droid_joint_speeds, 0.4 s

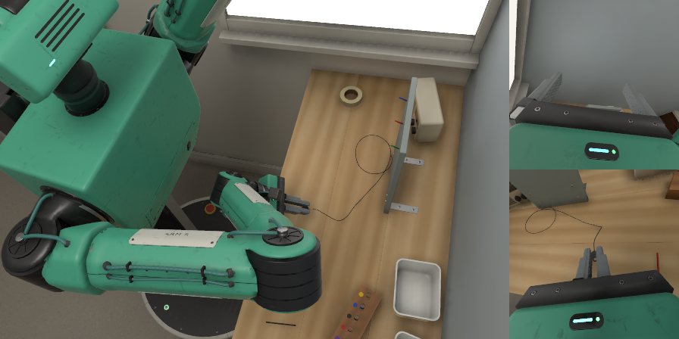R joints 97 -11 -133 127 -156 84 -33, 391 86 868, 70 30 -64, 29 -95 -13, 9. L joints 144 -11 113 128 114 98 -104, 512 444 1269, 92 -30 -25, -18 -89 41, 110. Torso joints 646. Camera 569 -298 1829, -30 41 -86, 92 35 -16

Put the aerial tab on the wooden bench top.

[-0.30, 0.05, -0.13, -0.08, -0.25, 0.10, -0.27, 1.00, 0.00, 0.00, 0.00, 0.00, 0.00, 0.00, 0.01, 0.00, -0.003]
